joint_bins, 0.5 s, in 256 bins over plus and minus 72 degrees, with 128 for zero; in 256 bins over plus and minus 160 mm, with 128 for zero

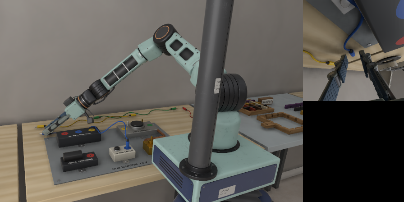R joints 8 69 43 89 40 8 73, 605 400 31, 25 72 -65, -94 33 0, 32. Torso joints 403. Base. Camera -506 491 524, 84 -44 -31, -44 -89 6

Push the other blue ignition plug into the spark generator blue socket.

128 131 128 126 128 127 127 60 128 128 128 128
